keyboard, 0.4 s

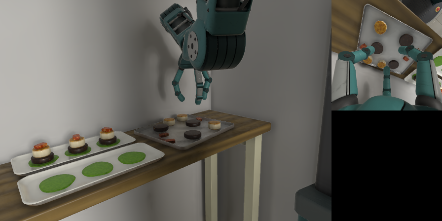R 84 145 749, 0 100 0, -79 0 -61, 65, tips 0 -41 153, 35 20 153, -35 20 153. Base. Camera 255, -1 24 97, 100 5 0

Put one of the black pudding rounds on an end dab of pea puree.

B 54 -2 -4.2
